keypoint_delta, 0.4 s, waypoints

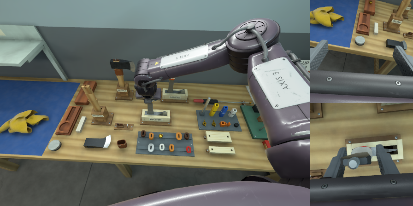R -25 565 471, 2 89 46, 100 1 -6, 48. L -572 456 10, 4 42 91, 99 -10 1, 110. Base. Head -13 52. Camera 760, 0 79 62, 100 0 0

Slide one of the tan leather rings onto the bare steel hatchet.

R504497460487501492487501508 L500500500500500499500499499 B500500500
